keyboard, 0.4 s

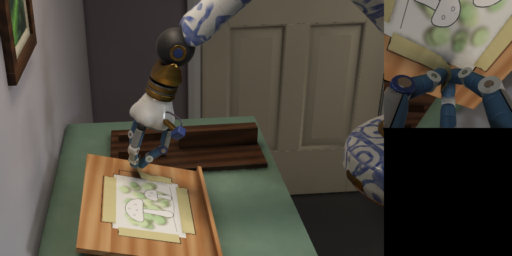R -115 581 1063, -33 94 -4, -94 -33 -9, 0, tips 0 -9 147, 6 4 146, -6 4 147. Camera 1472, 0 43 90, 100 1 0

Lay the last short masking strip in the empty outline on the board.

> a3 f3 j1
